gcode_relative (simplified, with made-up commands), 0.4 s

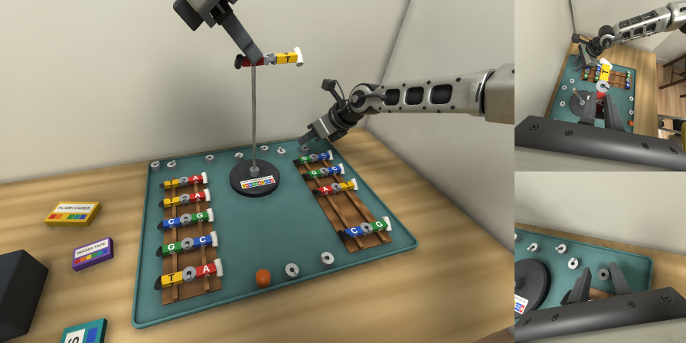R 646 -276 57, 55 33 -77, 51 -86 0, 34. L 511 -91 328, 3 -62 -79, -100 -5 0, 15. Base. Head -12 42. Camera 122 -17 430, 73 -16 -66, -21 -98 0

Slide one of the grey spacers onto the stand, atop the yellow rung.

T2 G91 G1 X24.1 Y15.0 Z9.7 A-0.1 B0.1 C0.5 S0.3
